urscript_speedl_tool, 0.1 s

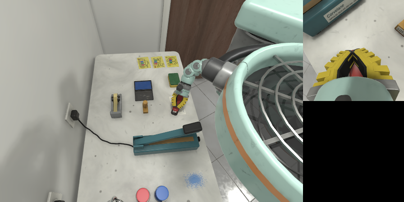R 159 732 468, -31 73 -62, -90 0 44, 0. Camera 797, 2 83 56, 100 -3 0

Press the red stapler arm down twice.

speedl(in_tool([0.037, -0.002, -0.049, 0.00, 0.00, 0.00]), a=5)
rq_move(255)
